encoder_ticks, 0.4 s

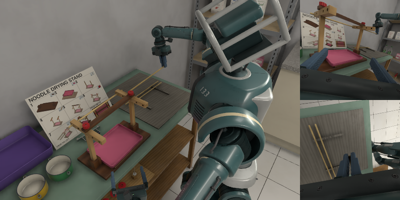R joints 88 90 -89 84 96 -102 112, 319 -565 243, -22 12 -97, -86 44 25, 7. L joints 61 55 -124 93 49 61 3, 387 146 123, 38 -92 12, -92 -39 -3, 110. Torso joints 455. Base. Camera 194 700 932, 13 -79 -60, -99 -16 -1
3047,3075,1037,3008,3136,882,3318,7,2737,2675,634,3103,2607,2746,2079,110,455,0,0,2048

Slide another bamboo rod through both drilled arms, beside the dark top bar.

3045,3070,1039,3014,3142,883,3330,0,2738,2676,634,3104,2607,2745,2079,110,455,0,0,2048
